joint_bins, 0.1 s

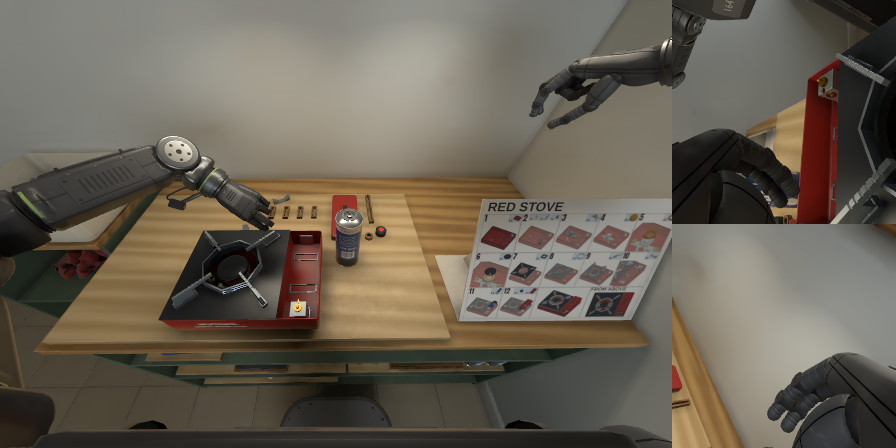R joints 115 77 -85 94 110 -66 -12, 523 -359 408, 26 16 -95, 81 51 30, 20, tips 13 23 104, 20 56 106, 5 56 105, -8 34 56, -18 33 50. L joints 89 58 -93 96 135 -67 -112, 490 172 177, 31 -34 -89, 64 76 -7, 20, tips 13 -23 105, 20 -56 105, 6 -56 105, -8 -33 56, -18 -33 50. Torso joints 749. Base. Head 0 48. Camera 132 -1 567, 67 0 -74, 0 -100 0

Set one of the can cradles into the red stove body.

128 128 128 128 128 128 128 61 128 128 128 128 128 128 128 128 128 128 128 128 128 128 128 128 128 128 128 128 128 128 62 128 128 128 128 128 128 128 128 128 128 128 128 128 128 128 128 128 128 128 128 128
